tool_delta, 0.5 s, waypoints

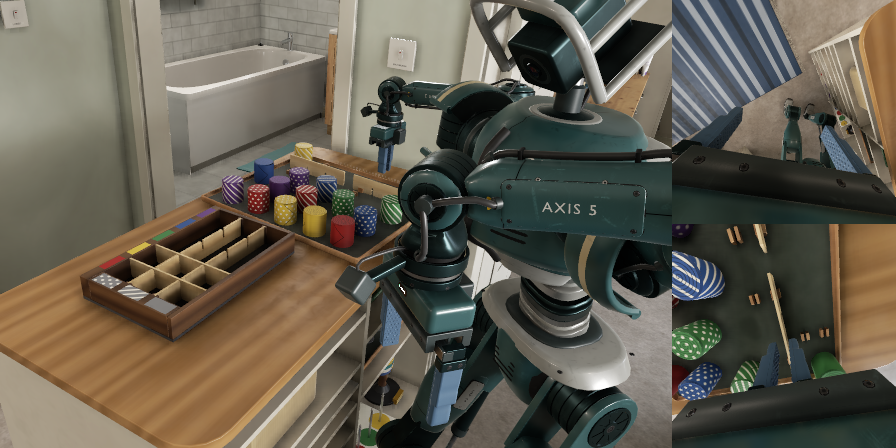R 163 560 1418, 0 100 0, 57 0 82, 15. L 104 406 455, 0 100 0, -31 0 95, 110. Base. Camera 659, 3 46 89, 100 -6 0

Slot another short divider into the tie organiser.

R503499562500500501500 L500500500 B500500500
